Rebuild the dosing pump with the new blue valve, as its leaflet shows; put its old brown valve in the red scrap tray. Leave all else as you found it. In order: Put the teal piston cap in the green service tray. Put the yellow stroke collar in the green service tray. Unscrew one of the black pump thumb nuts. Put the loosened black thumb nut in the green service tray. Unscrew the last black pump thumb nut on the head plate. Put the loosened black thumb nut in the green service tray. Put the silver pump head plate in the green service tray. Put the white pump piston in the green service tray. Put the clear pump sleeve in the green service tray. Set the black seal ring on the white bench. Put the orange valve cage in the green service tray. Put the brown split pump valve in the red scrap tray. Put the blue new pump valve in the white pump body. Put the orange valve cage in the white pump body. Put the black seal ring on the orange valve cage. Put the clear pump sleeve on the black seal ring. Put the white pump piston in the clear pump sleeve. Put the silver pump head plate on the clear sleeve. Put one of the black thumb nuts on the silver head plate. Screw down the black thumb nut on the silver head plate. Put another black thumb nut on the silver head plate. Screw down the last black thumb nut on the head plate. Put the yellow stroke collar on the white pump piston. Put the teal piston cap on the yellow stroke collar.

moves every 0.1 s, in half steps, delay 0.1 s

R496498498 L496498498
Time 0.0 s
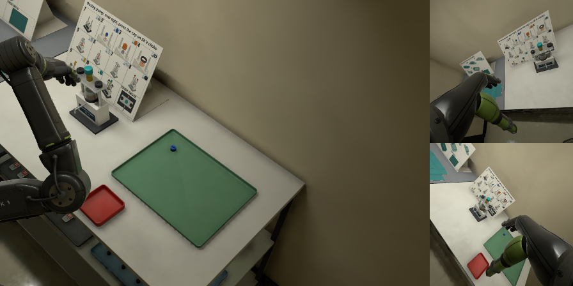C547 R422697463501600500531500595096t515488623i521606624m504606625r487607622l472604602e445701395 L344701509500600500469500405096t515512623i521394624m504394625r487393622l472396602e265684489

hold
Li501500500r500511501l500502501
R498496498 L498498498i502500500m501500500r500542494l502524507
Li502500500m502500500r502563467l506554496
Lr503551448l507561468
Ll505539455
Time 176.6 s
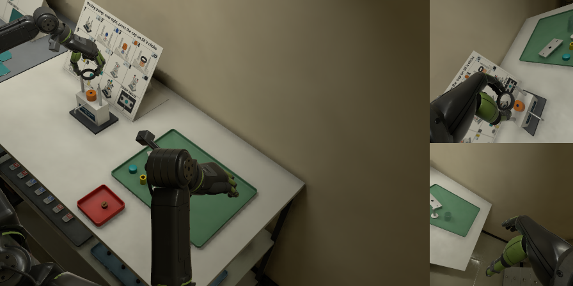C547 R518697391501600500576500565096t515488623i521606624m504606625r487607622l472604602e502701321 L425752550500600500403500476043t515484624i524425626m506426625r490458556l478458551e337720509

L500560500
L500570500t499491499i500505499r500499500
L498560500
L498542498
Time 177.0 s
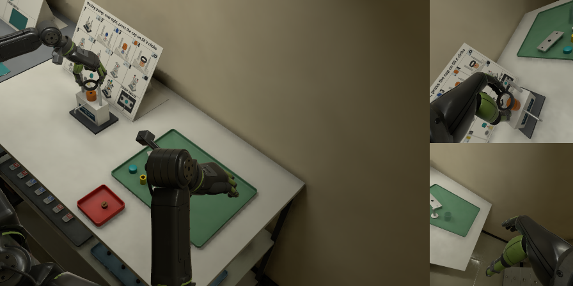C547 R518697391501600500576500565096t515488623i521606624m504606625r487607622l472604602e502701321 L425765550500600500403500476043t514484624i524426626m506426625r490457556l478458551e336724508

L500520498
L500506498
Lt502491499
hold
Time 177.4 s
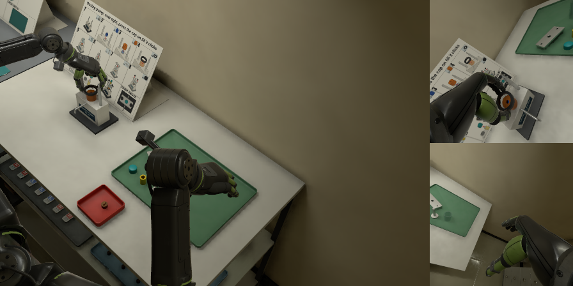C547 R518697391501600500576500565096t515488623i521606624m504606625r487607622l472604602e502701321 L425768550500600500403500476043t513484624i524426625m507426625r490457556l478458551e336725508

hold
L498504496
L498510496
L498512498
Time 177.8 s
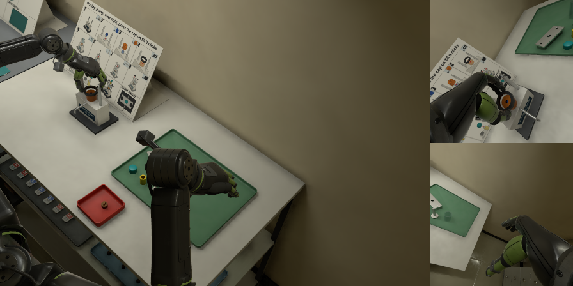C547 R518697391501600500576500565096t515488623i521606624m504606625r487607622l472604602e502701321 L425769550500600500403500476043t514484624i524426625m507426625r490457556l478458551e335725508

L498510498
L498506498
hold
hold
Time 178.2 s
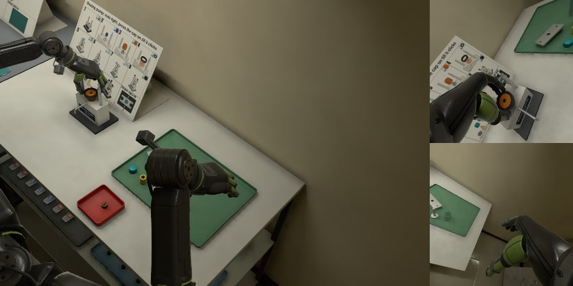C547 R518697391501600500576500565096t515488623i521606624m504606625r487607622l472604602e502701321 L424771550500600500403500476043t514484624i524426625m507426625r490457556l478458551e335726508

hold
L500510498
L500524498
L500526498
L500518498
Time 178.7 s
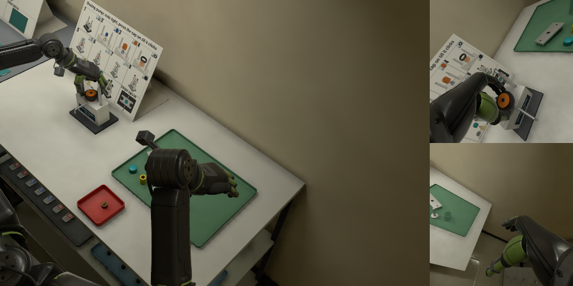C547 R518697391501600500576500565096t515488623i521606624m504606625r487607622l472604602e502701321 L424775550500600500403500476043t514484624i524426625m507426625r490457556l478458551e335727508

L500508498
L498502498
hold
hold
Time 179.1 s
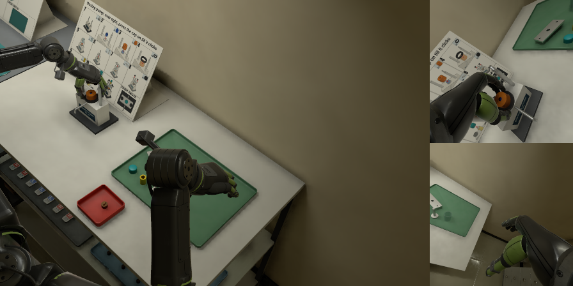C547 R518697391501600500576500565096t515488623i521606624m504606625r487607622l472604602e502701321 L424777550500600500403500476045t514485625i524425626m507426625r490457556l478458551e335727507

L498498498t501495500i499503500m500502500
Lt500501500i500501500m500501500
Lt500502500i500498500m500498500
L500496498t500504500i500496500m500496500
Lt500506500i500491500m500491500r500501502l500501501
L500490498i500491500r500501504l501503503
L498474498t501502500i500495500l501502505
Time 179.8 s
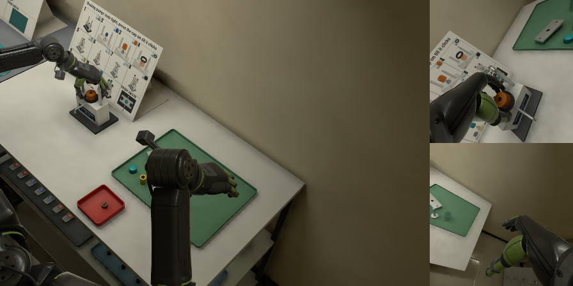C547 R518697391501600500576500565096t515488623i521606624m504606625r487607622l472604602e502701321 L424776550500600500403500476058t514490625i524417626m507418625r490458558l478460552e335727507

L498454498i500499500r500501506
L500436498r500501505l500500502
L500424498t500499500r500501505l500500502
L498420498r500500502e509472507
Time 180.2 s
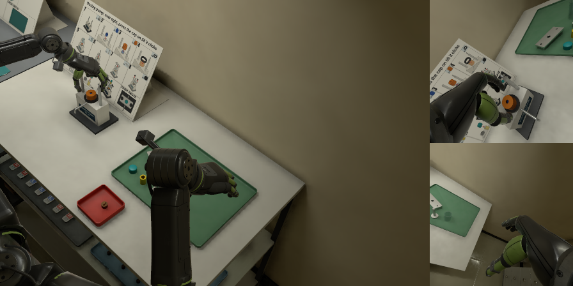C547 R518697391501600500576500565096t515488623i521606624m504606625r487607622l472604602e502701321 L425763550500600500403500475059t515490625i524416626m507417625r490460564l478461556e335724508

L500422498r500500502l500500502
L505420491
L516424478l500500502
L539450452
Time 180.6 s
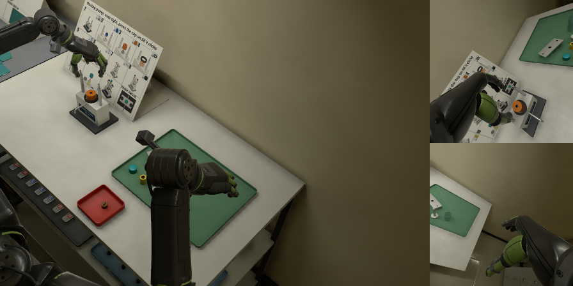C547 R518697391501600500576500565096t515488623i521606624m504606625r487607622l472604602e502701321 L426746548500600500403500475059t515490625i524416626m507417625r490460566l478461558e338719509

L561482428
L572502416
L572508416500498500500
L570510417e547504505
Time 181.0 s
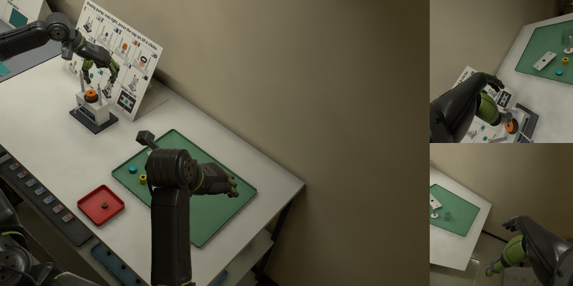C547 R518697391501600500576500565096t515488623i521606624m504606625r487607622l472604602e502701321 L441745531500600500403500475059t515490625i524416626m507417625r490460566l478461559e346720511

L570512417e553502505
L572514418e565504504
L570520419500500500500
L570520419
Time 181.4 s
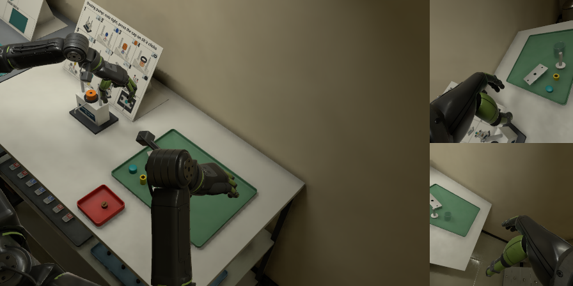C547 R518697390501600500576500565096t515488623i521606624m504606625r487607622l472604602e502701321 L457749513500600500403500475059t515490625i524416626m507417625r490460566l478461559e359721512

L570522419500498500500
L568524419
L568526419
L569528421
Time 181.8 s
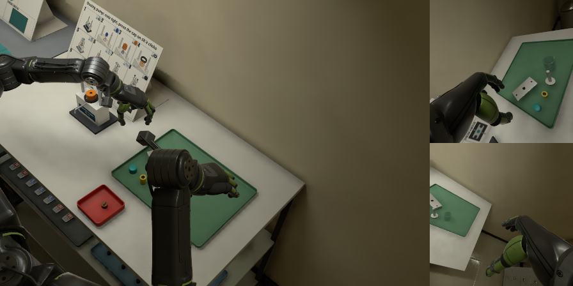C547 R518697390501600500576500565096t515488623i521606624m504606625r487607622l472604602e502701321 L473755495499600500403500474059t515490625i524416626m507417625r490460566l478461559e377724509

L569530423e576512472
L567532423e577512466
L567534423500498498500e578514460
L565538421
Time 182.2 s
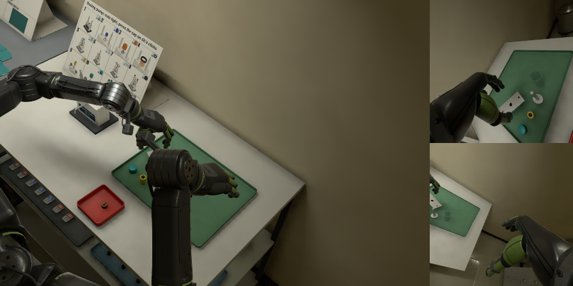C547 R518697390501600500576500565096t515488623i521606624m504606625r487607622l472604602e502701321 L488762478500600500404500473059t515490625i524416626m507417625r490460566l478461559e394727501

L565538423
L563542427
L558544434
L536542456
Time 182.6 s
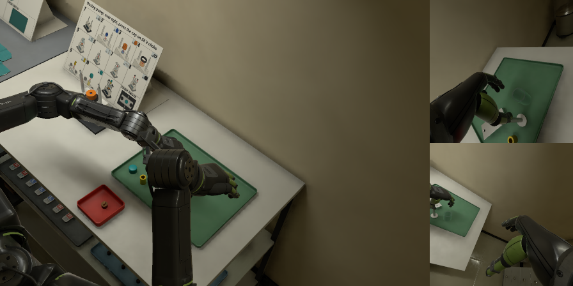C547 R518697390501600500576500565096t515488623i521606624m504606625r487607622l472604602e502701321 L503772462500600500404500473059t515490625i524416626m507417625r490460566l478461559e409732489

L514536481
L502522496
L498508500
L498500500500500500500
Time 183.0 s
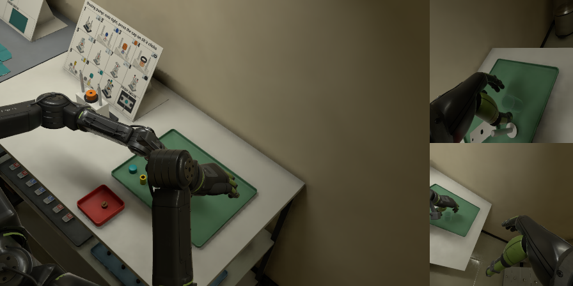C547 R518697390501600500576500565096t515488623i521606624m504606625r487607622l472604602e502701321 L505777459500600500404500473059t515490625i524416626m507417625r490460566l478461559e411735487

hold
hold
hold
hold
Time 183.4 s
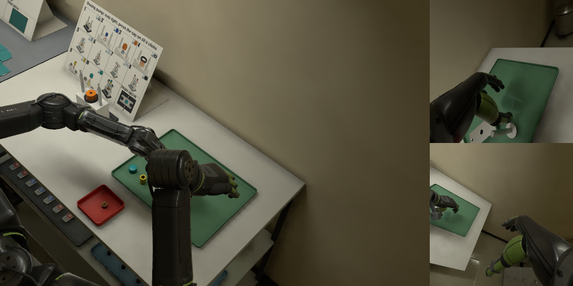C547 R518697390501600500576500565096t515488623i521606624m504606625r487607622l472604602e502701321 L505778459500600500404500473059t515490625i524416626m507417625r490460566l478461559e411735486

hold
hold
L494498501
L494498503
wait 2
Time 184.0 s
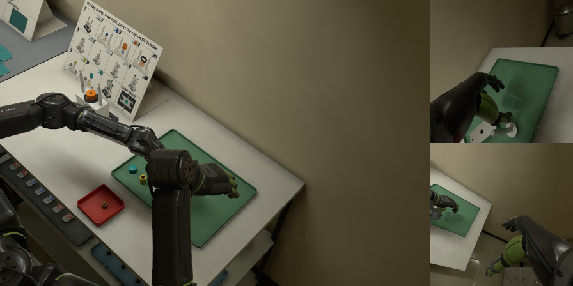C547 R518697390501600500576500565096t515488623i521606624m504606625r487607622l472604602e502701321 L505778459500600500404500473059t515490625i524416626m507417625r490460566l478461559e411735487

hold
L498518502t500498500m500501500
L500536504500498500500t500493500i499503500m500504500r500500498l501500499e498510496
L498540504t500498500i500501500m500501500r500500499l501500500
L498530502t500493499i500504499m500504499r500500498l501500499
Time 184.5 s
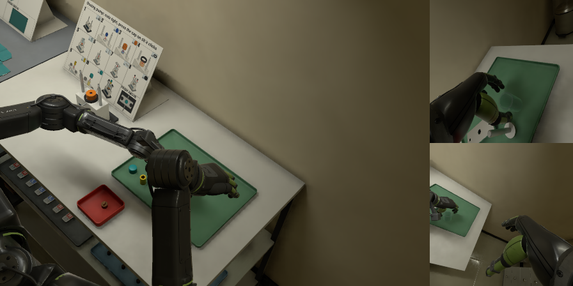C547 R518697390501600500576500565096t515488623i521606624m504606625r487607622l472604602e502701321 L505783460500600500404500472053t515486625i524418626m507419625r490460565l479461559e410737486

L498518500t500502500i500501500m500499500r500500501l500500501
hold
Lm500499500
hold
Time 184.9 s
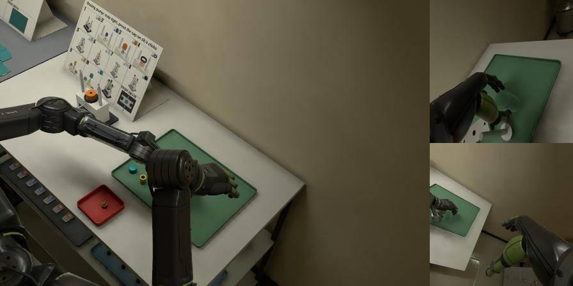C547 R518697390501600500576500565096t515488623i521606624m504606625r487607622l472604602e502701321 L505786460500600500404500472053t515487625i524419626m507419625r490460566l479461560e410738486

Lt500495500i500505500m500505500
L496498500
L496500500t500495500i500505500m500505501
Lt500496500i500506500m500505500
Lt500496500i500506500m500505500
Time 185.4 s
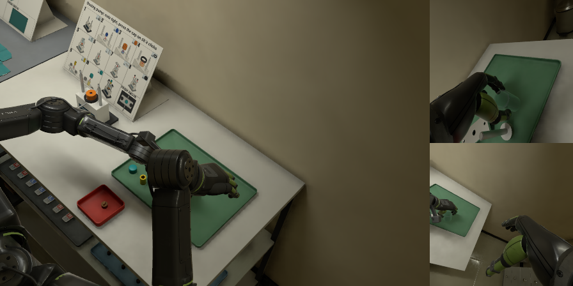C547 R518697390501600500576500565096t515488623i521606624m504606625r487607622l472604602e502701321 L505787460500600500404500472043t515482625i524424626m507424626r490460566l479461560e410738486

Lt500501500i500501500m500506500
Lt500498499i500502499m500501499
Lt501492499i500504499m500502499r500500499l500500499
Lt501486498i499506499m500503499r500500497l501500497
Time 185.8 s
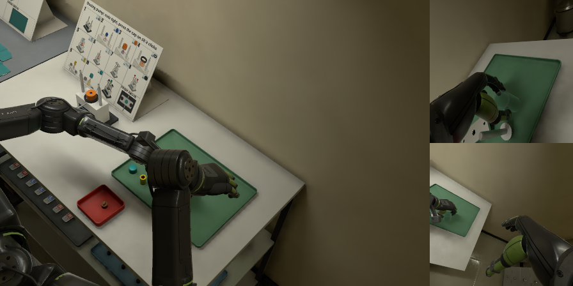C547 R518697390501600500576500565096t515488623i521606624m504606625r487607622l472604602e502701321 L505787460500600500404500472041t515483624i524427625m507427625r490460566l479461559e410738486

Lm500504499
Li499507499m500506499r500500497l501499497
Lr500500497l501500497
hold
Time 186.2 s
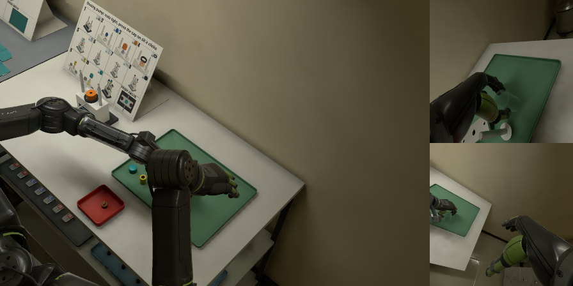C547 R518697390501600500576500565096t515488623i521606624m504606625r487607622l472604602e502701321 L505787460500600500404500472039t515481624i524427625m507427625r490460562l479460556e410738486

L498494500r500500497l500500498
L498478500
L496456500r499500497l500500498
L492428503500494500500
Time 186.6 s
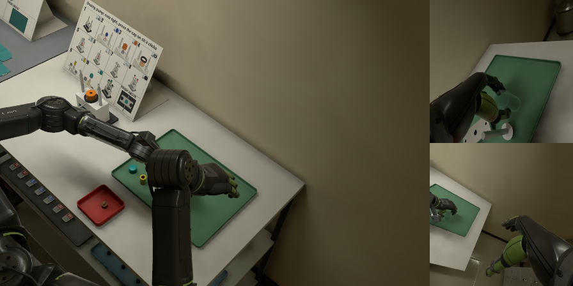C547 R518697390501600500576500565096t515488623i521606624m504606625r487607622l472604602e502701321 L505782460500600500404500472039t515481624i524427625m507427626r490460559l479460553e410736486

L489408509500490500500r500499498l500499498
L480400520500488500500
L469402531500488500500e488450525
L456412545500488500500r499499499l500499499e477454532
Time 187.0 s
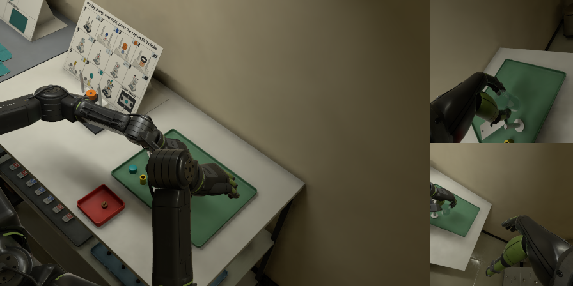C547 R518697390500600500576500565096t515488623i521606624m504606625r487607622l472604602e502701321 L501762464500600500407500464039t515481624i524427625m507427626r490459557l479459551e409727491

L445426558500486500500e464464538
L436442567500486500500e452474541
L433452571500488500500r500498499l500499500e442482542
L429460573500488502500e436484541
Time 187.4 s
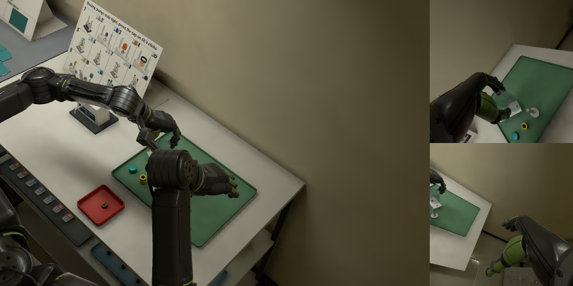C547 R518697390501600500576500565096t515488623i521606624m504606625r487607622l472604602e502701321 L489749478501600500411501455039t515481624i524427625m507427626r490458556l478458551e398721500

L429464573500488502500
L429466575500488500500
L429468575500488500500
L427470576498488500500
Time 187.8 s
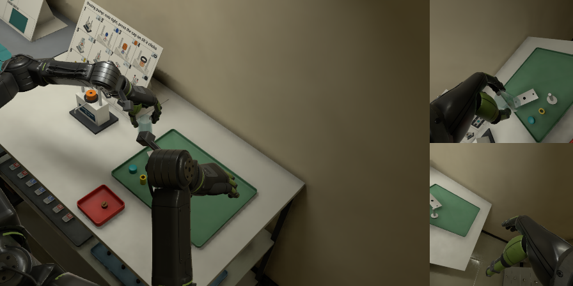C547 R518697390501600500576500565096t515488623i521606624m504606625r487607622l472604602e502701321 L473742495500600500416501446039t515481624i524427625m507427626r490457556l478458551e383718507

L427474578500488500500
L427476578500488502500e429488517
L425478578500488502500e429486513
L425480578500488500500
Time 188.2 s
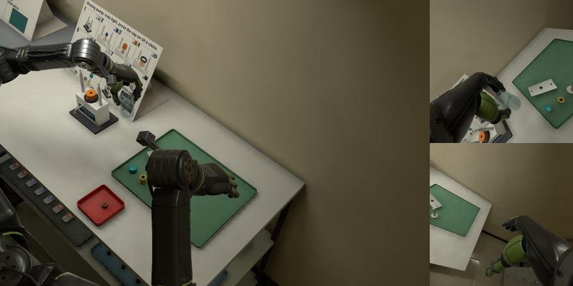C547 R518697390501600500576500565096t515488623i521606624m504606625r487607622l472604602e502701321 L458737512500600500421500439039t515481624i524427625m507427626r490457556l478458551e367716511

L427482576500488500500
L427484578500488500500
L427486578500490500500
L425488578500490500500
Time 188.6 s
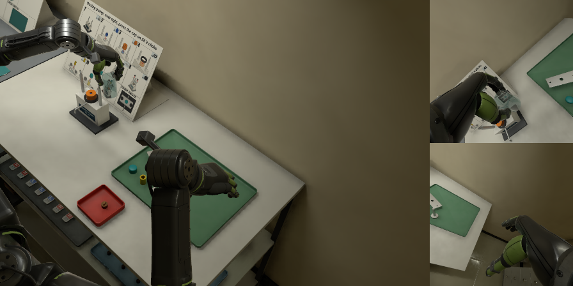C547 R518697390501600500576500565096t515488623i521606624m504606625r487607622l472604602e502701321 L442734530500600500426500432039t515481624i524427625m507427626r490457556l478458551e352716512

L425490578500488502500
L427492578502488500500
L435500571502490500500
L454514547500490500500e465498493
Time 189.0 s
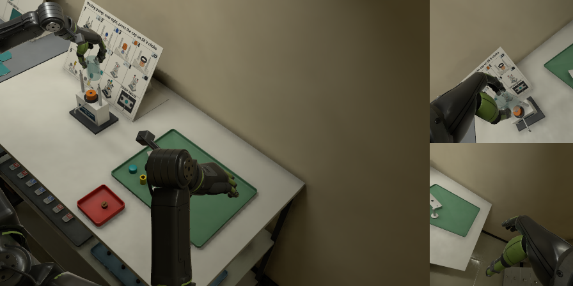C547 R518697391501600500576500565096t515488623i521606624m504606625r487607622l472604602e502701321 L427733547500600500432500426039t515481624i524427625m507427626r490457556l478458551e342715510

L478526520500492500500
L492518505
L498506500
hold
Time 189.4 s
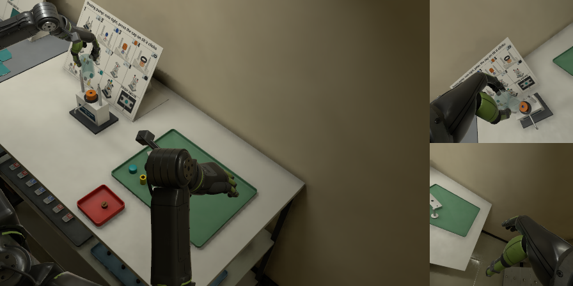C547 R518697391501600500576500565096t515488623i521606624m504606625r487607622l472604602e502701321 L424737550500600500435500424039t515481624i524427625m507427626r490457556l478458551e339716510

hold
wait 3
L502496496
hold
hold
